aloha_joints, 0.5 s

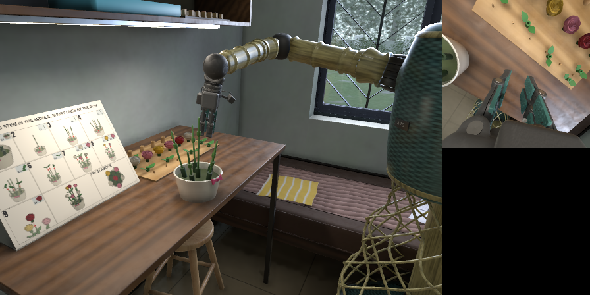R joints 104 53 74 106 -91 -82 67, 758 -280 147, 12 -7 -99, -26 -97 4, 31. Torso joints 611. Camera 839 855 493, -11 -93 -34, -99 11 2
[1.814, 0.921, 1.289, 1.849, -1.594, -1.428, 1.178, 0.28, 0.611]

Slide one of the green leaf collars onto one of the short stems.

[1.732, 0.961, 1.285, 1.624, -1.509, -1.406, 0.816, 0.28, 0.613]
